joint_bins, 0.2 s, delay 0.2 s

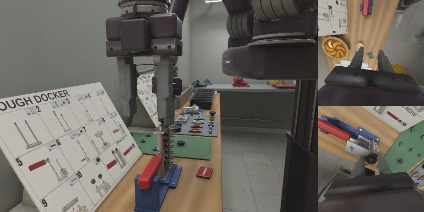R joints -49 39 28 89 1 23 -164, 327 117 167, 0 1 -100, 53 -85 -1, 37. L joints 42 11 38 100 0 30 41, 313 420 263, 0 0 -100, -99 11 0, 42. Torso joints 888. Base. Camera 246 719 326, 16 -97 -19, -99 -16 -2

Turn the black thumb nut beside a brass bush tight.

128 128 128 128 128 128 128 71 128 128 128 128 128 128 128 114 128 128 128 128
